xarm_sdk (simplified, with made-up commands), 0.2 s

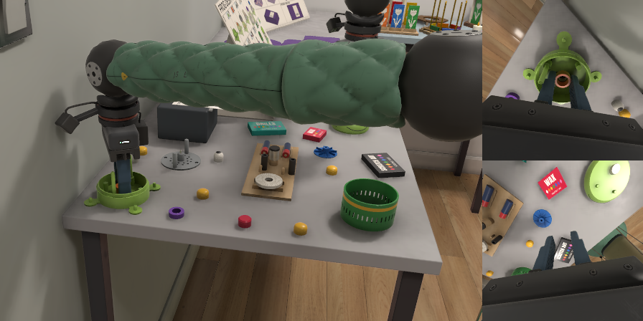R 575 -151 118, 0 0 -100, -74 -67 0, 28. L 1017 64 22, 0 0 -100, 31 -95 0, 24. Camera 863 858 474, -6 -89 -45, -100 4 4
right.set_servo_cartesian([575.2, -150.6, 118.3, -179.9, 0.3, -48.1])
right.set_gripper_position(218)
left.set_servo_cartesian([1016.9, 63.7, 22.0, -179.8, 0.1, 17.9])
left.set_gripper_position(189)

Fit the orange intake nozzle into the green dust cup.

right.set_servo_cartesian([575.0, -150.5, 118.6, -179.9, 0.3, -48.1])
left.set_servo_cartesian([1016.9, 64.3, 17.0, -179.8, 0.1, 17.9])
left.set_gripper_position(7)
